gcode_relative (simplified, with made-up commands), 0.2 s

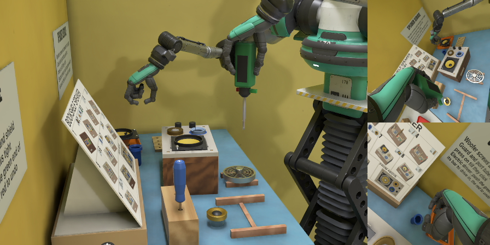R 493 -397 222, -1 0 -100, 94 -33 -1, 6, tips 18 31 107, 18 63 108, 7 43 74, -10 40 66, -22 39 60. L 417 28 394, 0 0 -100, -48 88 0, 36, tips 16 -21 124, 22 -72 126, 4 -71 125, -12 -68 121, -28 -66 109. Base. Camera 1107 858 593, -50 -81 -30, -85 53 -2

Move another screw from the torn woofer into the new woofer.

T1 G91 G1 X1.4 Y-44.0 Z11.1 A0.1 B-0.2 C6.2 S6.5
T2 G91 G1 X0.0 Y0.0 Z0.0 A0.0 B0.0 C0.0 S20.5
